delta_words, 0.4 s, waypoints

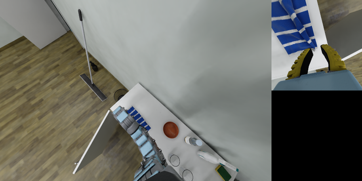R -129 959 110, -1 100 0, -74 0 -67, 29. Base. Head -25 69. Camera 1845, 0 93 36, 100 0 0

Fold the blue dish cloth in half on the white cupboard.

R right 16 down 18 away 21 ccw 3 open 1 B500500500
